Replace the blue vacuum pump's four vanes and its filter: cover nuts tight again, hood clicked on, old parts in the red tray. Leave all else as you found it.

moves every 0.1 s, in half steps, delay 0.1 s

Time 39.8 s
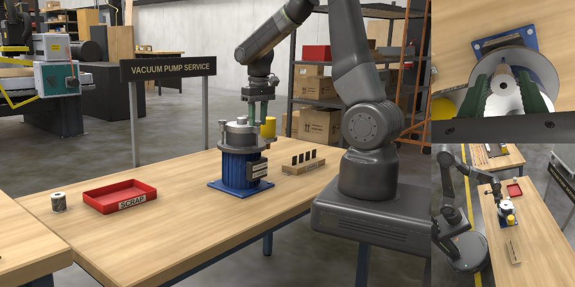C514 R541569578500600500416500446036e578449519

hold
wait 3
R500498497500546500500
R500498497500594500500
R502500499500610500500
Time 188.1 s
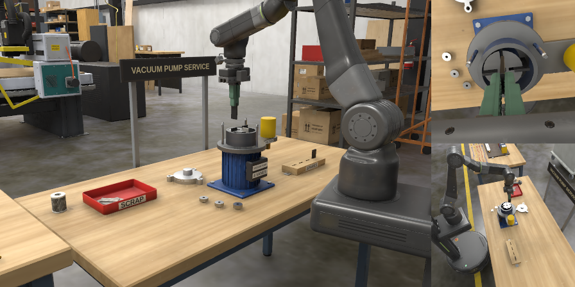C514 R522557595501600500573499568004e568455528

R503520498
hold
R502498499
hold
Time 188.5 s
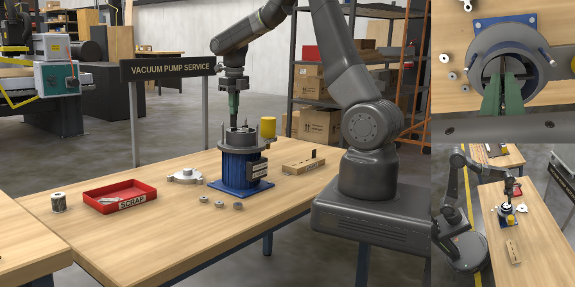C514 R522562595500600500573500569004e566456529

hold
R502502499
R502506499
R502508499
R503506498
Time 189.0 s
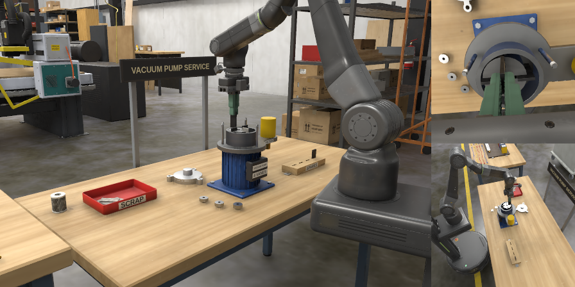C514 R521563595500600500573500569004e566456530

R503506498
R500506497
hold
hold
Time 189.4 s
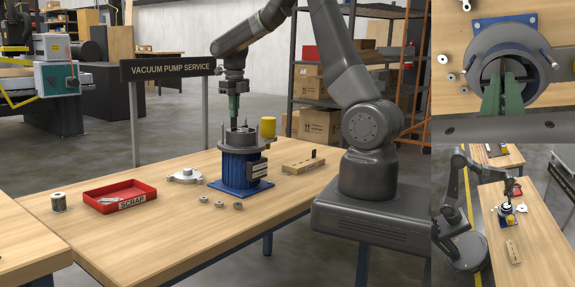C514 R522565595500600500573500569004e565456530

R502498499
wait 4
R503500498
hold
hold
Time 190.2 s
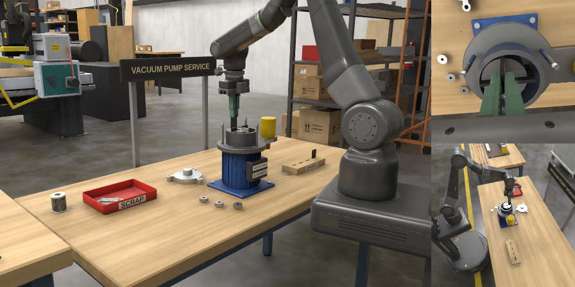C514 R522565595500600500573500569004e565457530

hold
R502512499
R502526499
R500534497
R500534497
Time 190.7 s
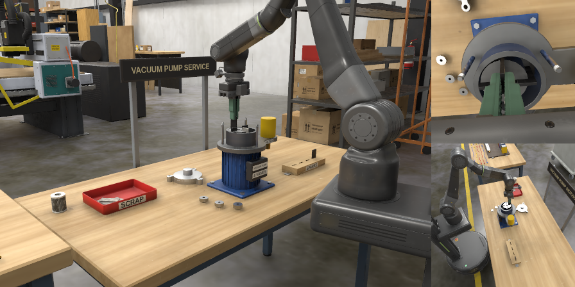C514 R522568595500600500573500569004e564457531

R503530498
R502526499503500500516
R502514499
R502504499500500500500
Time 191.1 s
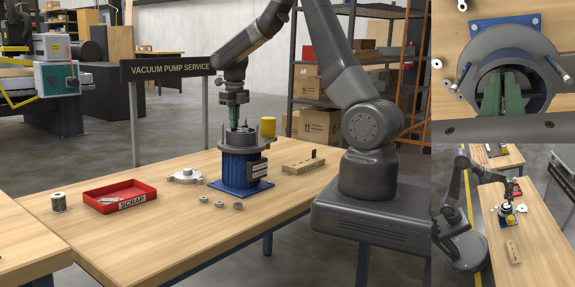C514 R522575595500600500573500569004e562459534

hold
hold
hold
hold
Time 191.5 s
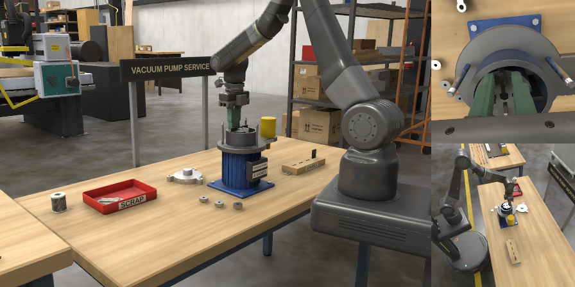C514 R522576595500600500573500569020e562460534

hold
R504484495
R509472488
R527472470
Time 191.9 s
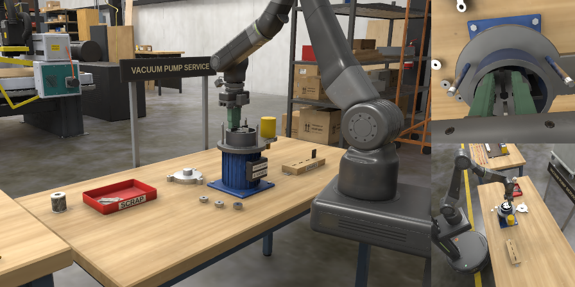C514 R522574595500600500573500569020e562459533

R543482454
R543494454
R533508463
R519520481
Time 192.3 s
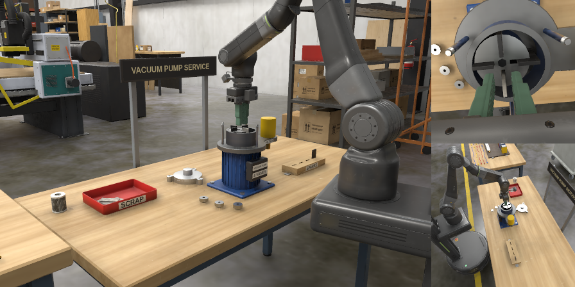C514 R529571587500600500573500569020e569454527

R507526492
R502518499
hold
hold
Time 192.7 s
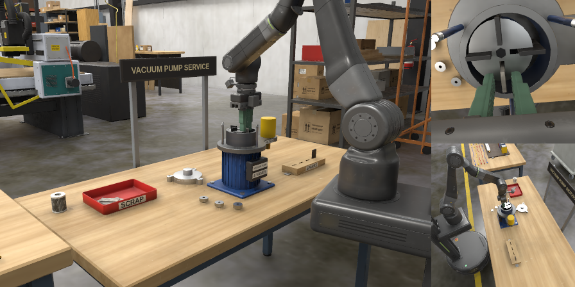C514 R531575585500600500573500569020e568454527

R502498499500500500480
hold
hold
hold
hold
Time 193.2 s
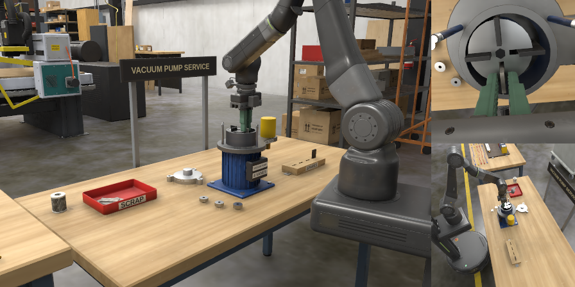C514 R531575585500600500573500569004e568454527

hold
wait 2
R500476497
R500454497
R502440499
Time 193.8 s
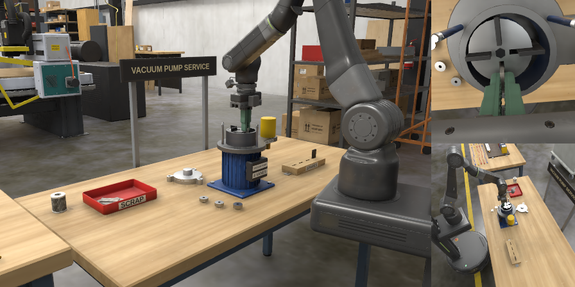C514 R531574585500600500573500569004e569454526

R499436498
R489434496501502502500
R474436489501506504500
R444452482502512506500
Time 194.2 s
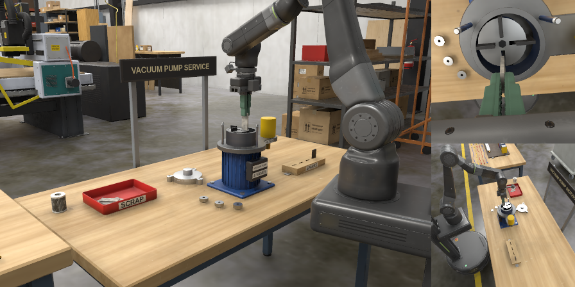C514 R530560585499600501573500568004e574450521

R417474475502514506500
R399498470502516509500
R395514468503518510500
R396522470502520513500
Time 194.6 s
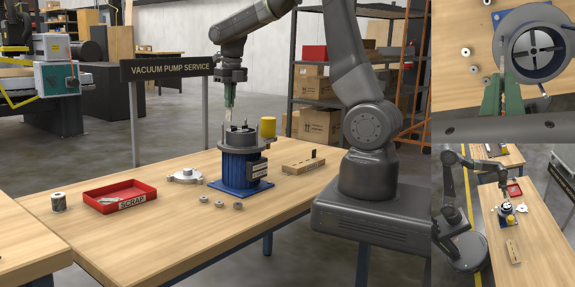C514 R514554580495600502580503561004e571451518

R397530469502520513500
R399536470502520513500
R399540470501522514500
R400542472501522514500
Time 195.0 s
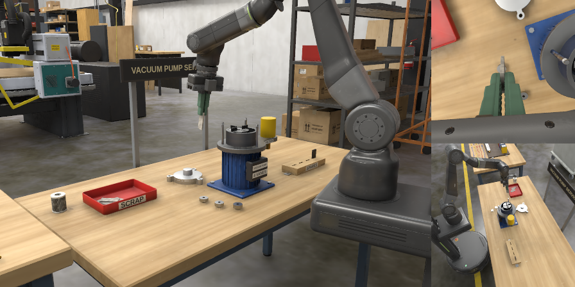C514 R491560574487599505587509548004e559455518

R403544472501522514500
R404546471499522516500
R405548473499522516500
R407552474499522516500
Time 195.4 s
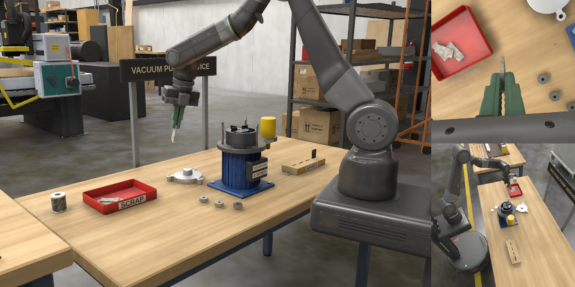C514 R469570568479597508593518533004e546463518

R407554474499522516500
R408556473499520516500
R409560475499518516500
R413562477498518514500
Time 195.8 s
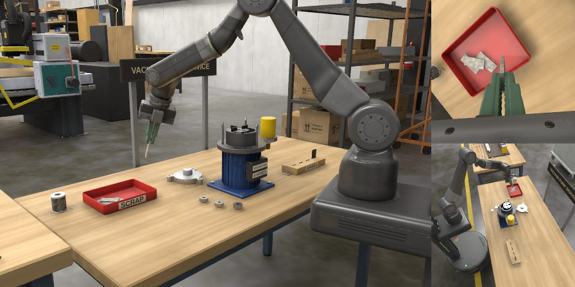C514 R449582562470595511595528517004e532473517

R416566477497518512500
R426570480497514512500
R437570482498512511500
R460554490499508508500
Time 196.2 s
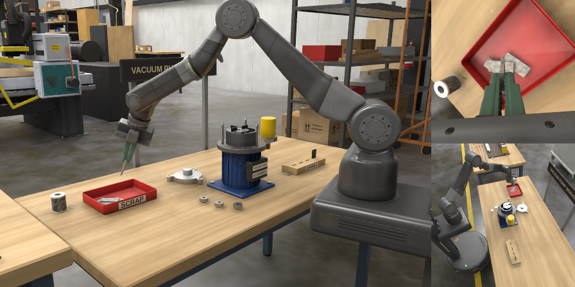C514 R430596557464592513593536505004e519488515

R482538496499504506500
R497518500500502503500
hold
hold
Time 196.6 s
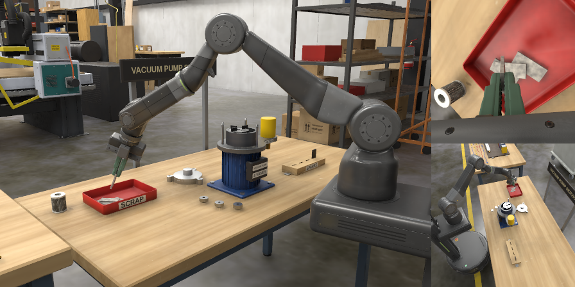C514 R424605555461591515592540501004e513495515

hold
hold
hold
R502498503
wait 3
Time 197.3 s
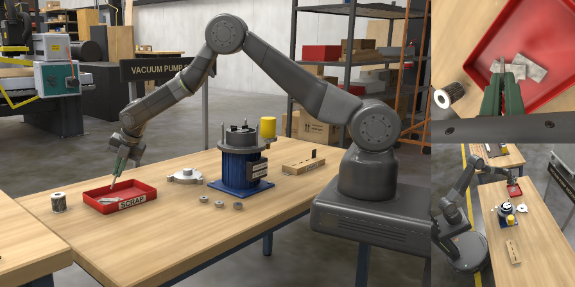C514 R424605556461591515592540501004e513495515

R503516500
R503536500
R502544499
R502538499501500502520
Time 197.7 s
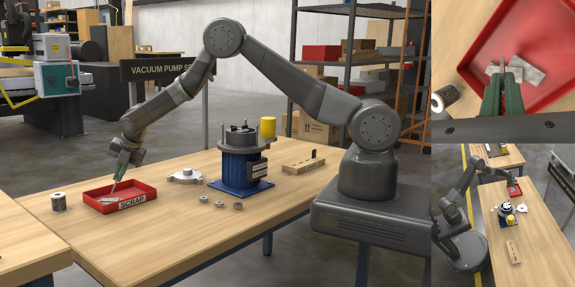C514 R424611556461591515592540501004e512498515

R503522500
hold
R503508500
hold
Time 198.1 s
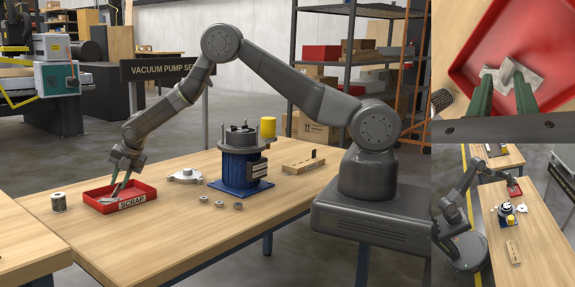C514 R424615556460591515592540501024e510501515

hold
hold
hold
hold
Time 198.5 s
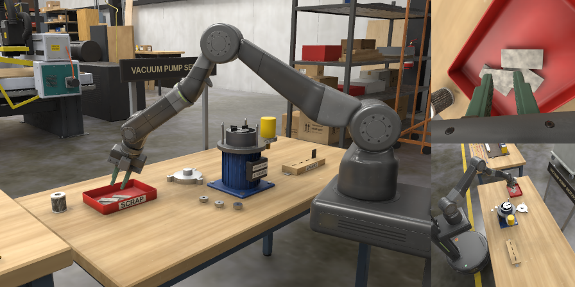C514 R424615556460591515592540501024e510501515

R504472502498502501500
R508446507497502500500
R523424521496504498500
R540420538496506498500
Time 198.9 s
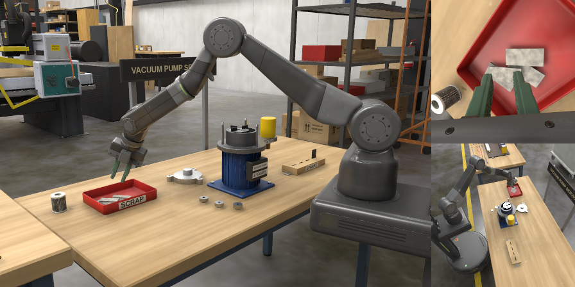C514 R425608557461591514592540499024e512497515

R556424556496508498500
R566438563495508496500
R574450567496508495500
R578458569496508495500
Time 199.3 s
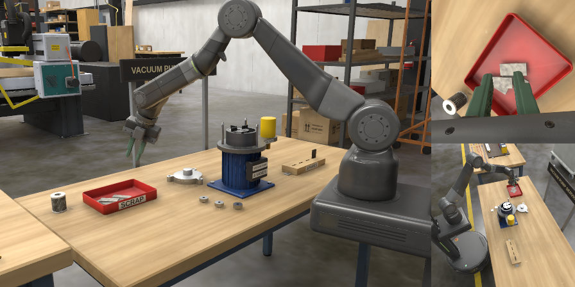C514 R438593569463592513592538493024e522485520

R583466568494510495500
R584472567494510495500
R584476567495510496500
R589480566494510495500
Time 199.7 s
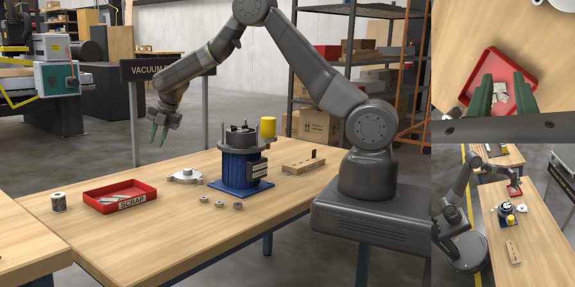C514 R455586583467594512593534485024e532477528

R590482565494512495500
R592486564495512494500
R592488561495512494500
R594490560495512494500
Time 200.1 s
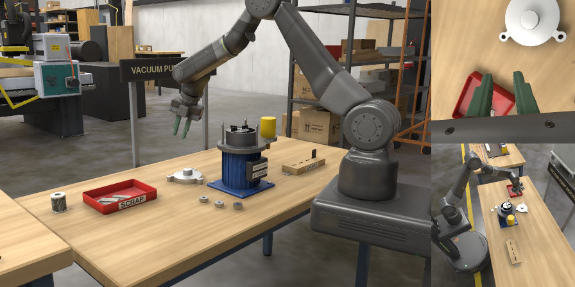C514 R475583598472595510592530476024e542473535

R594490560495512494500
R594494557494512495500
R596496556494512495500
R596496556495512494500
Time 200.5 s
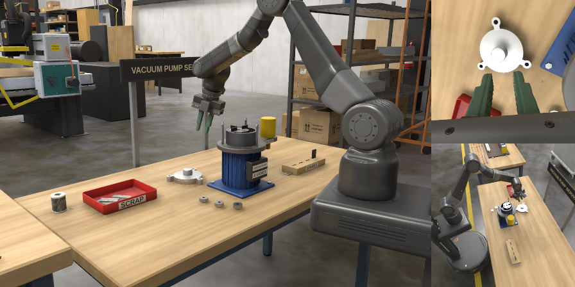C514 R495581611476597508591525466024e550470542

R596498553495512494500
R598500552495512494500
R600502551497512492500
R600504548497512492500
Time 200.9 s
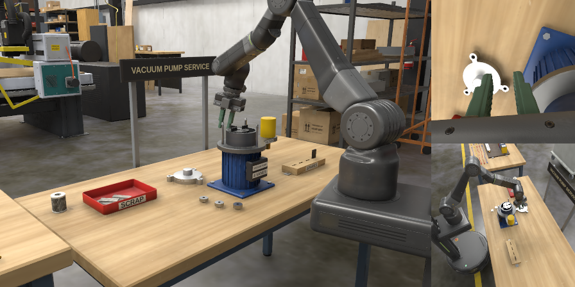C514 R517581623481598506588520457024e559470549

R600506545495514494500
R602506547496514495500
R600506545498512494500
R601508542497512492500
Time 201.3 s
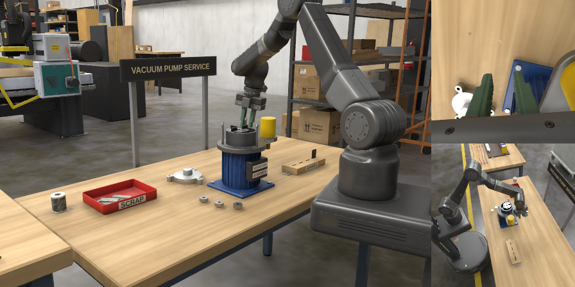C514 R539583633486599505584515448024e567471556

R601512540497512492500
R604514540498512494500
R603514538498510494500
R603516536496510495500
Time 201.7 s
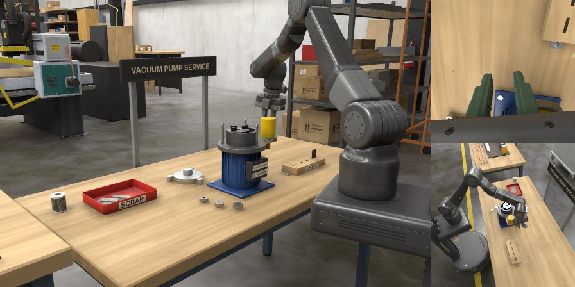C514 R561586642491600504580510441024e576474564

R604518533498510494500
R604520533498512494500
R601526530498510494500
R603530528498510494500
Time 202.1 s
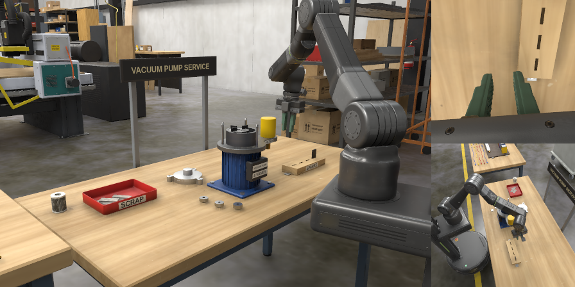C514 R583591650495600502575505434024e585478571

R602534524498510494500
R597540520499508496500
R582550517499506496500
R567554513499506496500
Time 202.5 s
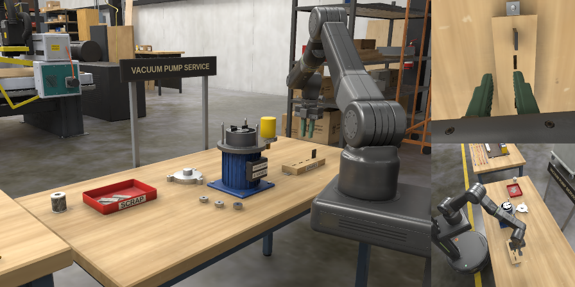C514 R605599655498600500571501429024e595486579

R539542506500504497500
R517526500
R503512498
hold
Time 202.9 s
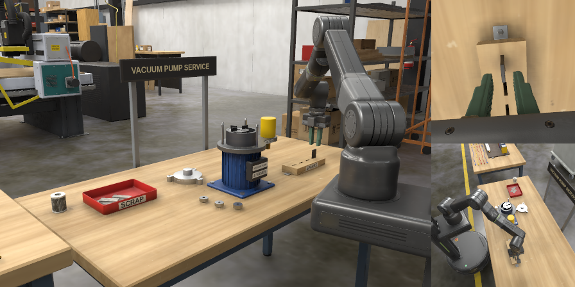C514 R612608657500600500569500428024e599492584

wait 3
R500498497
R499498496
R498498494
hold
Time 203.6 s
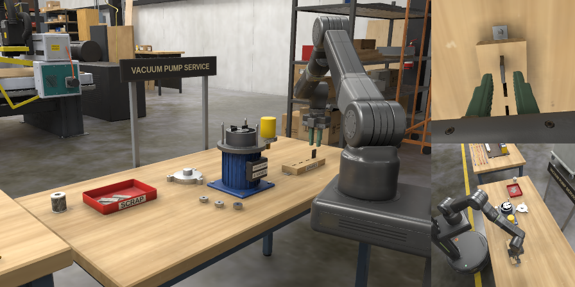C514 R612608657500600500569500428024e599492584

hold
hold
R500512497
R500526497
R499532498
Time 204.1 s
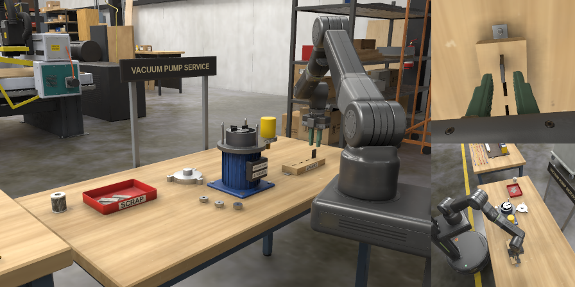C514 R612609656500600500569500428024e599493584

R500526500
R500514497
R500504497
hold
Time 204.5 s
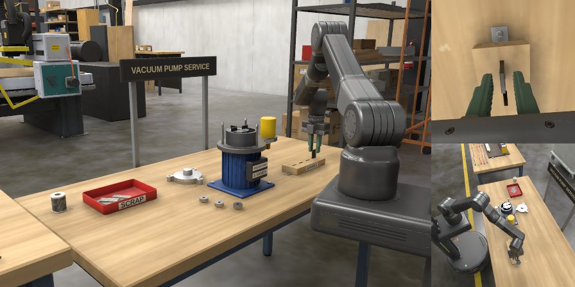C514 R612615656500600500569500428024e599496586

R502498499500500500476
hold
hold
hold
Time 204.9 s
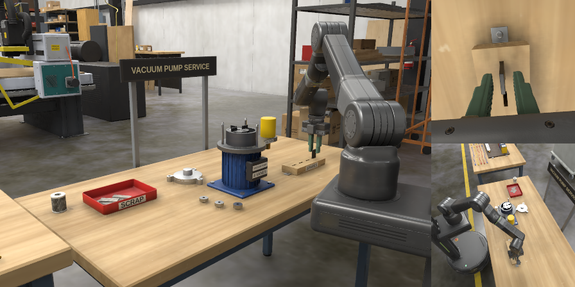C514 R612615657500600500569500428024e599496587

hold
hold
hold
hold
R499474498
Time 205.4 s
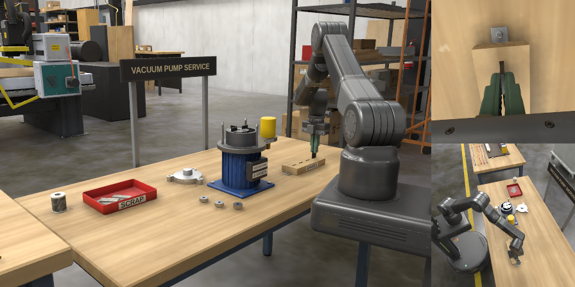C514 R612615657500600500569500428004e599496587

R500450497
R499438496
R497436490500496500500
R491430467500486500500
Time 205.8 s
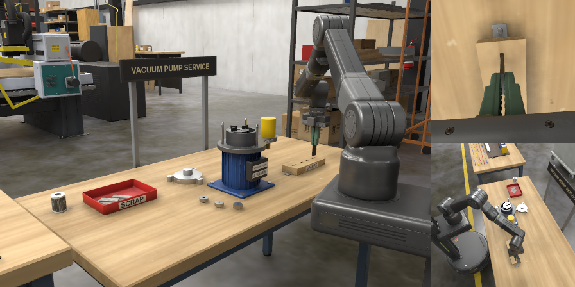C514 R612605656500600500569500428004e599491584

R483428443500478500500
R473430426500472500500
R465434416500466500500
R459438414500462500500
